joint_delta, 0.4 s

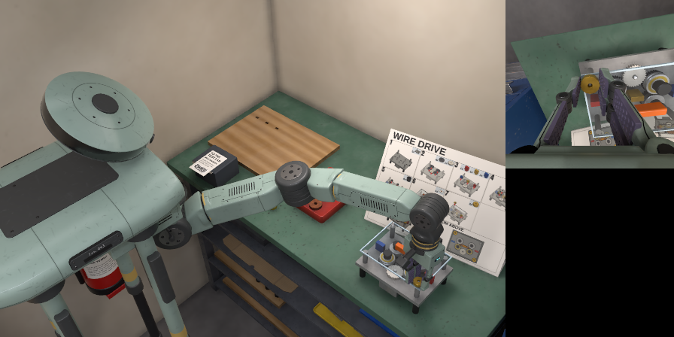R joints 28 103 88 49 81 100 106, 620 -538 135, -1 0 -100, 8 100 0, 26. Torso joints 615. Camera -168 -1031 1335, 42 62 -66, 77 -63 -10

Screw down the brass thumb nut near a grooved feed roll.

R501497493499510504790492
